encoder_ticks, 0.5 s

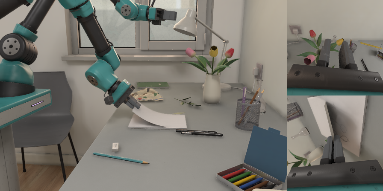R joints -33 61 103 55 -38 45, 614 94 62, 74 10 -66, -65 -10 -75, 2. L joints 10 19 112 -25 -35 0, 703 412 408, 99 -12 -11, -12 -99 2, 22. Camera 887 -844 353, -24 94 -25, 97 25 -1
1678,2737,3225,2675,1611,2565,2,2162,2266,3325,1765,1644,2046,22

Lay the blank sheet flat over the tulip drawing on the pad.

1695,2752,3196,2761,1669,2477,0,2162,2266,3325,1765,1644,2046,22
